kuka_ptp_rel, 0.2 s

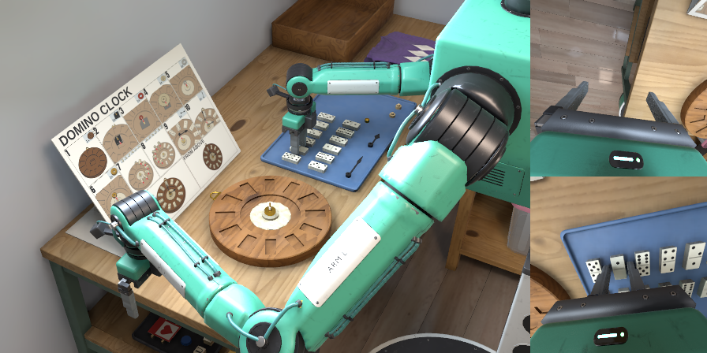R joints 27 28 -37 79 37 -88 26, 591 -276 27, 0 0 -100, 0 -100 0, 32. L joints 26 42 -28 89 48 -95 20, 575 401 122, 0 0 -100, 0 -100 0, 110. Torso joints 776. Base. Camera -80 1058 1155, 39 -66 -64, -87 -49 -2

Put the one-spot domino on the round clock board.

R: PTP_REL {A1 0.07, A2 -0.08, A3 -0.03, A4 -0.23, A5 0.01, A6 0.00, A7 -0.06}
R: GRIP(15.4)
